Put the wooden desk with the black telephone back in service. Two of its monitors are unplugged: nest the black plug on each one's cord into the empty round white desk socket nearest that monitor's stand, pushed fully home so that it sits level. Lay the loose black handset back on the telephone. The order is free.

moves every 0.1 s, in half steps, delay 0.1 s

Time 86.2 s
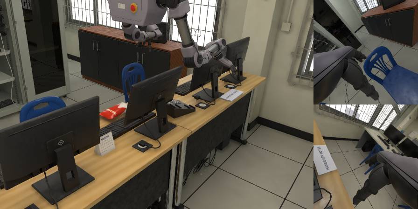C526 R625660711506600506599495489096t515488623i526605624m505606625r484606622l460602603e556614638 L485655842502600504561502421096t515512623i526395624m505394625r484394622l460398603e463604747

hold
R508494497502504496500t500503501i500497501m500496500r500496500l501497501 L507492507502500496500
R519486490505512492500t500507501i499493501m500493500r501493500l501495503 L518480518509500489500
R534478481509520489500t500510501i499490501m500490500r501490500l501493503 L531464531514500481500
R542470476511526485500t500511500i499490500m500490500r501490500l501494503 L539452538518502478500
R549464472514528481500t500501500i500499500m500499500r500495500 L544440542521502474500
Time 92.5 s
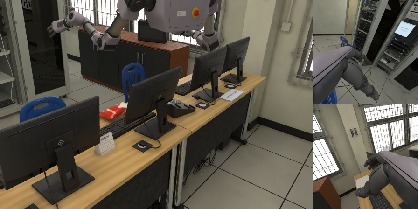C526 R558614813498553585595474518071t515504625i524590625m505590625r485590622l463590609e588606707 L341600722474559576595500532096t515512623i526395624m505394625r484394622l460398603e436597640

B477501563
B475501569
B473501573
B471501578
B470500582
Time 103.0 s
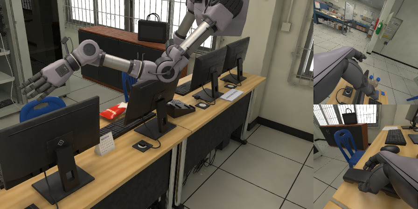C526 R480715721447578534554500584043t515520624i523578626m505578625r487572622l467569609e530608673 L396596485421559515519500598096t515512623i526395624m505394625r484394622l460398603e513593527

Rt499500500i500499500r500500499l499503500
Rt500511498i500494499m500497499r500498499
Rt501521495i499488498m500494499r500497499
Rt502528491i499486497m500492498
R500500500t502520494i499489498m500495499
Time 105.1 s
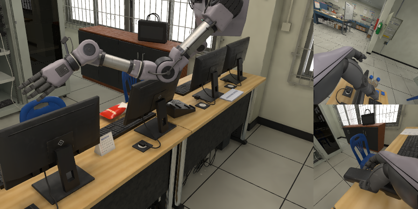C526 R492694730432573511520504598034t515525624i523575625m505574625r487573621l467570609e579599700 L396596485421559515519500598096t515512623i526395624m505394625r484394622l460398603e513593527

R586472480499476506500
R585480472499480506500
R588486466499484506500
R586492462500488504500
R584496458500490502500
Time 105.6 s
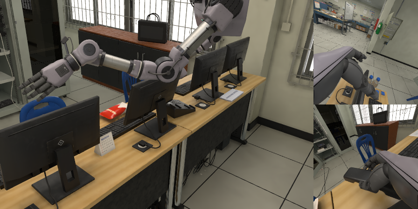C526 R512688724428569498502505600034t515525624i523575625m505574625r487573621l467570609e595590703 L396596485421559515519500598096t515512623i526395624m505394625r484394622l460398603e513593527

R583498456502492502500
R583502452502494502500
R581504449500494502500
R579506447500492502500
R579508447500492504500
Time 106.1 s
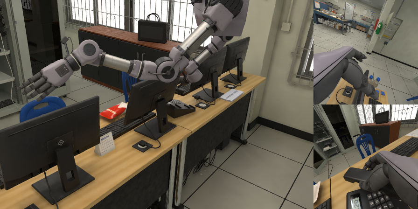C526 R536688711427568492494504600034t515525624i523574625m505574625r487573621l467570609e614585690 L396596485421559515519500598096t515512623i526395624m505394625r484394622l460398603e513593527

R575512447500492504500
R575512447500490502500
R575514449500486504500
R577516447502482504500
R569518448501476506500
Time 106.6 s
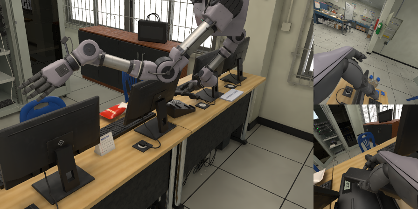C526 R556691697426566485483504598034t515525624i523574625m505574625r487573621l467570609e623584671 L396596485421559515519500598096t515512623i526395624m505394625r484394622l460398603e513593527

R556518457501470508500
R543518466499464510500
R528514477499462510500
R513510489499462510500
R502508498499462510500
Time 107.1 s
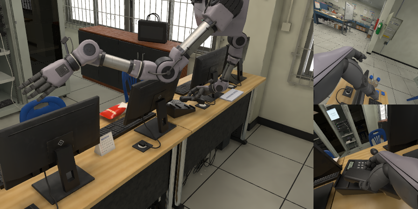C526 R568695687429561464456502590034t515525624i523574625m505574625r487573621l467570609e618591666 L396596485421559515519500598096t515512623i526395624m505394625r484394622l460398603e513593527

R497506506499466508500
R495504508499474506500
R495502506500482504500
R498500504
hold
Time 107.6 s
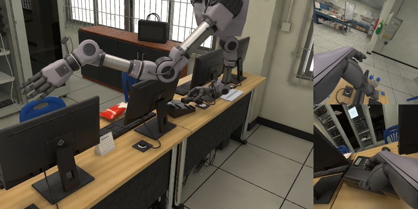C526 R568696687436557448436499577034t515525624i523574625m505574625r487573621l467570609e611597670 L396596485421559515519500598096t515512623i526395624m505394625r484394622l460398603e513593527

hold
hold
R482500494
R467500491500502500500
R455502488500504500500
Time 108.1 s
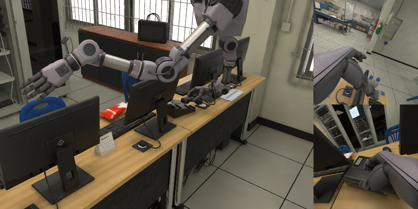C526 R566696687437557447436499576034t515525624i523574625m505574625r487573621l467570609e611596670 L396596485421559515519500598096t515512623i526395624m505394625r484394622l460398603e513593527

R455504488
R461506490r500496500l499499500
R469508493500502500500
R484506496
Rr500495499l499499500
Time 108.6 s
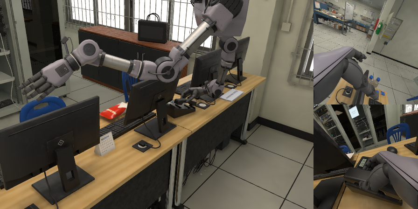C526 R556698684435557449437499578034t515525624i523574625m505574625r487573622l467570609e610597668 L396596485421559515519500598096t515512623i526395624m505394625r484394622l460398603e513593527

Rl499499500
Rm500493498l499499500
R500500500l499499500
Rl499499500
Rl499499500
R496502502500498500500l499499500
R492504503500496500500l499499500
R489510505l499499500
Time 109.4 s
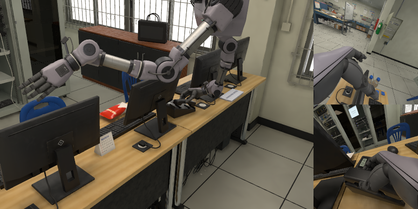C526 R555699684436557448436499577034t515525624i523574625m505574625r487573622l467570609e609598669 L396596485421559515519500598096t515512623i526395624m505394625r484394622l460398603e513593527

R492512503l499499500
R496514500l499500500
R496512500l498500500
R496510500
R496508502
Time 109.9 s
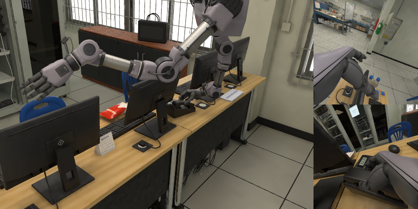C526 R553702685436556448436499577034t515525624i523574625m505574625r487573621l467570609e604601668 L396596485421559515519500598096t515512623i526395624m505394625r484394622l460398603e513593527

Rl500499500
hold
hold
R500502500
R500504498
hold
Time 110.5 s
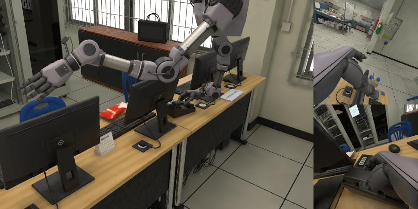C526 R553703685436557448436499577034t515525624i523574625m505574625r487573621l467570609e603603668 L396596485421559515519500598096t515512623i526395624m505394625r484394622l460398603e513593527

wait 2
R498502500t501513497i500493499m500496499r500498500
Rt499500500i500499500m500499500r500499500
Rt500499500i500501500m500501500r500501500l500501500
hold
Rt500501500i500501500m500502500r500502500l500502500
Rt500500499i500501500r500502500l500502500
Rt500495500i500505500m500505500r500505500l499505500
Rt500488500i501508500m500508500r499508500l498511500
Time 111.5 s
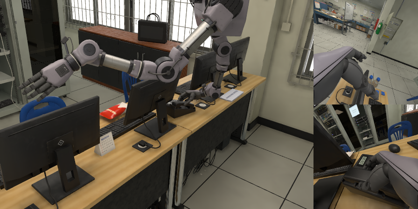C526 R553703685436557448436499577039t515522624i523576625m505576625r487574622l467571609e602603668 L396596485421559515519500598096t515512623i526395624m505394625r484394622l460398603e513593527

Rt500486500i501511500m500511500r499510500l498512500
Rt500488500i501510500m500510500r499510500l498509501
Ri500505500m500506500
Rt500497500i500501500m500501500r500503500l500501500
Ri500498500l500502499
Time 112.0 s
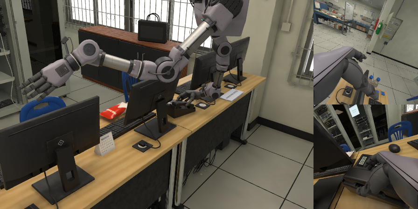C526 R553703685436557448436499577068t515506624i524589625m505589625r486588622l464586610e602603668 L396596485421559515519500598096t515512623i526395624m505394625r484394622l460398603e513593527

hold
Ri500499500
Rm500499500
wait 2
R500498500
hold
R504488502
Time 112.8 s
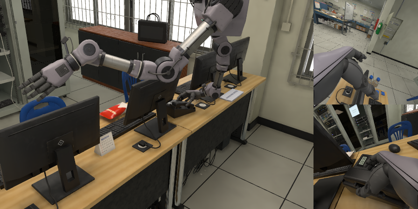C526 R553703685436557448436499577067t515505624i524588625m505588625r486588622l464584610e603602668 L396596485421559515519500598096t515512623i526395624m505394625r484394622l460398603e513593527

R509470507
R519456514502504500500
R525452516500512500500
R525462516500522500500
R521480516500532500500
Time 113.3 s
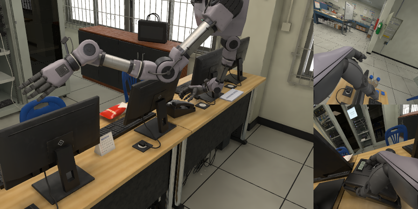C526 R557693688433557453442499582067t515505624i524588625m505588625r486588622l464584610e616592670 L396596485421559515519500598096t515512623i526395624m505394625r484394622l460398603e513593527

R519492514500538500500
R519500512500538500500
R519502512500538500500
R517502512500538500500
R517502512498538498500
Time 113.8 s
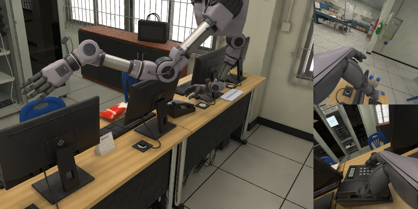C526 R562692693421557478473499596067t515505624i524588625m505588625r486588622l464584610e620590665 L396596485421559515519500598096t515512623i526395624m505394625r484394622l460398603e513593527

R517502512498538498500
R517500512500538498500
R515502511500536500500
R515502513500536500500
R515502513500538498500
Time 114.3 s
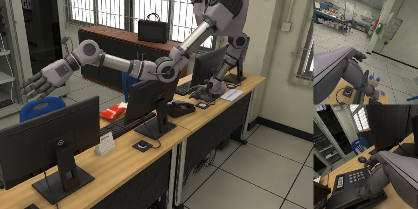C526 R566693697418558505507500600067t515505624i524588625m505588625r486588622l464584610e621589662 L396596485421559515519500598096t515512623i526395624m505394625r484394622l460398603e513593527

R515500511500538498500
R515502511498538498500
R513502511498536500500
R511502513500534500500
R511502511500530498500
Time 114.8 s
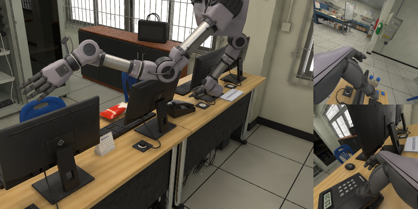C526 R570693701425558532539501592067t515505624i524588625m505588625r486588622l464584610e620590662 L396596485421559515519500598096t515512623i526395624m505394625r484394622l460398603e513593527

R507500509500522498500
R506500505500514500500
R502500502500506500500
hold
hold
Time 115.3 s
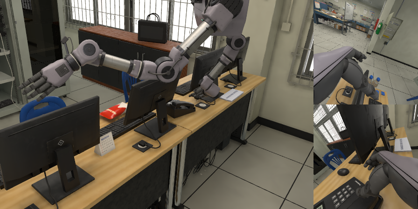C526 R571693702430559540550500587067t515505624i524588625m505588625r486588622l464584610e619591663 L396596485421559515519500598096t515512623i526395624m505394625r484394622l460398603e513593527

hold
B496501497
B486505490
R504500500 B471510481
B457515472
B448517466
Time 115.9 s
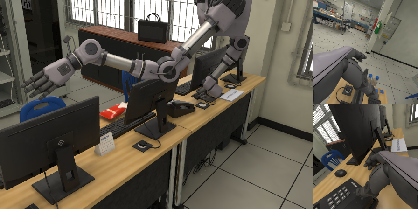C526 R583693701431559542553500585067t515505624i524588625m505588625r486588622l464584610e633591658 L400596490421559518523500597096t515512623i526395624m505394625r484394622l460398603e520593528

B446518465
B450517467
B459514473
B472510481
B488504492
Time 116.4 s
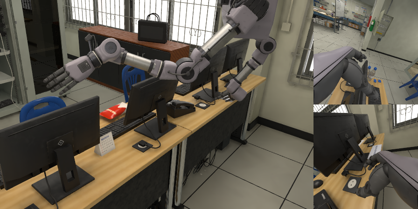C526 R621693692436559550562500579067t515505624i524588625m505588625r486588622l464584610e663591645 L415597503424559527534501594096t515512623i526395624m505394625r484394622l460398603e537593527

hold
hold
hold
hold
hold
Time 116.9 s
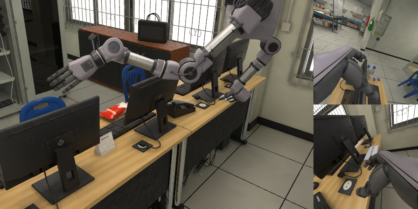C526 R622693691437559550562500578067t515505624i524588625m505588625r486588622l464584610e663591645 L415596504424559528534500594096t515512623i526395624m505394625r484394622l460398603e537593527

hold
Ri500501500
Rt500496501i500505501m500503501r501493499l500502499
Rt500490501i501511501m500509501r502472490l503485500
Rt500485499i501512500m500515500r503455467l508460487
Rt500487498i501511498m500515499r502462453l509455462
Rr501482461l505473453
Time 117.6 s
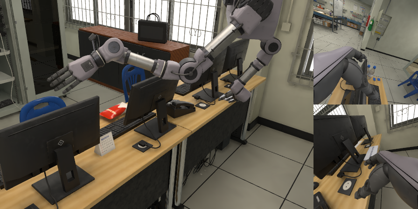C526 R622693691437559550562500578092t515493624i525601626m505600626r489548599l471553604e663591645 L415596504424559528534500594096t515512623i526395624m505394625r484394622l460398603e537593527

Rr500496481l500495467
Rm500501500r500499493l499502485
Rr500501495
Rr500501496l500500497
hold
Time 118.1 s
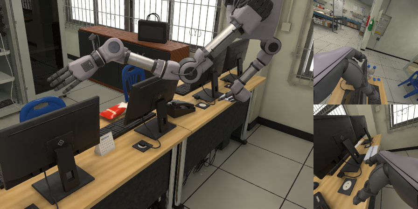C526 R622693691437559550562500578096t515488623i526603625m505606625r489540567l473538560e663591645 L415596504424559528534500594096t515512623i526395624m505394625r484394622l460398603e537593527

R498500502t500506501i500499500m500498500
R489504515t500510501i500496500m500494500
R477510534498500498500t500512501i499493500m500491500
R463516551498502498500t500511500i499493499m500490500
R456518560498502498500m500490500
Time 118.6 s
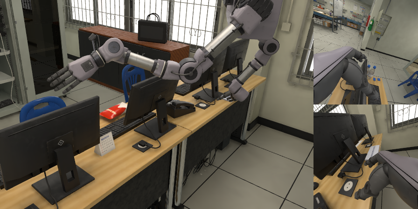C526 R618695697437560550563500578079t515501624i525594626m505597625r489540566l473538559e661593650 L415596504424559528534500594096t515512623i526395624m505394625r484394622l460398603e537593527

R452520564498502496500t500506500i500495499m500489500
R451520568496502496500t500505500m500495500
R449520568496502496500i500496500m500495500
R451518568496502496500i500499500m500499500
R450520566t501509500i500496500m500495500r500500499l500500499
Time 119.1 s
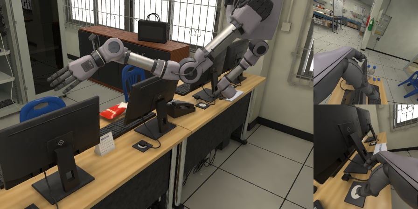C526 R605700715440563550564500577064t515508624i524588625m505587625r489540566l473538559e650599664 L415596504424559527534500594096t515512623i526395624m505394625r484394622l460398603e537593527

R452520566496502496500t500501500i500499500m500499500r500500499l500499500
R454518562t500499500i500498500m500499500r500500501
R456516560r500500501l500500501
R468514545498502498500
R475512532
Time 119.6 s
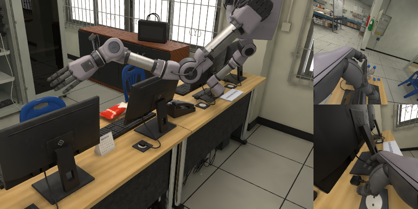C526 R594705730442565549565500576061t515509624i524586625m505585625r489540566l473537560e637603673 L415596504424559527534500594096t515512623i526395624m505394625r484394622l460398603e537593527

R488506519498500498500
R497502506
hold
hold
hold
hold
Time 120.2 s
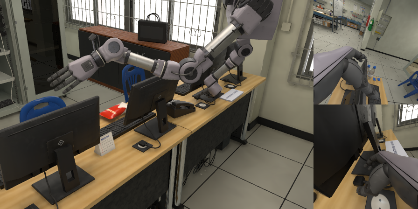C526 R592706732442565549565500576061t515509624i524585625m505585625r489540566l473538560e635603675 L415596504424559528534500594096t515512623i526395624m505394625r484394622l460398603e537593527

R485504515t500502500i500498500m500498500
R469510527i500499500m500499500
R465518529t500509500i500496500m500496500r500500499l500500499
R478526520t500501500i500499500m500499500
R491532509t500505500i500497500m500497500
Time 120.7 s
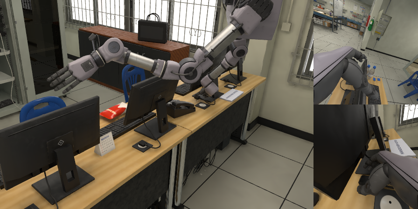C526 R587709737442565549565500576054t515514624i524583625m505583625r489540566l473538559e629605676 L415596504424559528534500594096t515512623i526395624m505394625r484394622l460398603e537593527

R496530504t500497500i500499500m500499500
R498518500r500500501l500500501
R500508498
hold
R500500500
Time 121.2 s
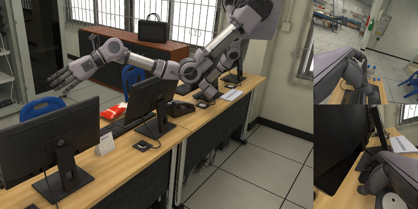C526 R586714738442565549565500576054t515512624i524582625m505581625r489540566l473538560e619609674 L415596504424559528534500594096t515512623i526395624m505394625r484394622l460398603e537593527

hold
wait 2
Rt500502500i500498500m500498500
Rt500505500i500495500m500495500
Rt500505500
Rt500505500i500495500m500495500
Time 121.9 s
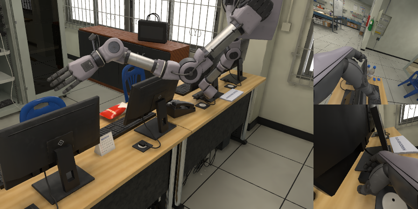C526 R586714738442566549565500576048t515515624i523578625m505578625r489540566l473538560e619609674 L415596504424559528534500594096t515512623i526395624m505394625r484394622l460398603e537593527

Rt500504500i500495500m500495500
Rt500504500i499495500m500495500
Rt500504500i500495500m500495500
Rt500504500i499495500m500495500
Rt500504500i499495500m500495500
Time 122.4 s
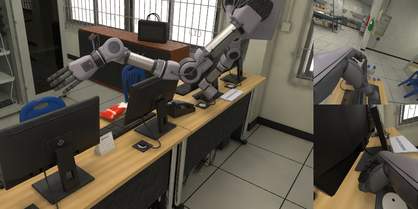C526 R586714738442565549565500576036t515520624i523572625m505572625r489540566l473538560e619609674 L415596504424559528534500594096t515512623i526395624m505394625r484394622l460398603e537593527

Rt500499500i499494500m500500499
Rt501510498i500495498m500495498r500500498l500500499
Rt502523494i499490497m500490496r500500497l500500497
Rt503534489i499484495m500485495r500500497
Rr500500497l500500497
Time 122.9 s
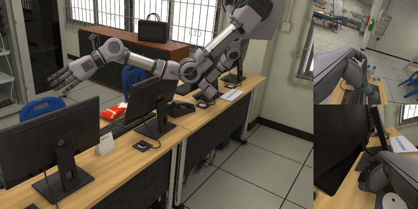C526 R586714738442566549565500576031t515522624i522568625m505568624r489540564l473538558e619609674 L415596504424559528534500594096t515512623i526395624m505394625r484394622l460398603e537593527

Rt503531490r500500497l500500498
Rr500500497l500500498
Rr500500497l500500498
hold
Rr500501497l500501498
R500498500
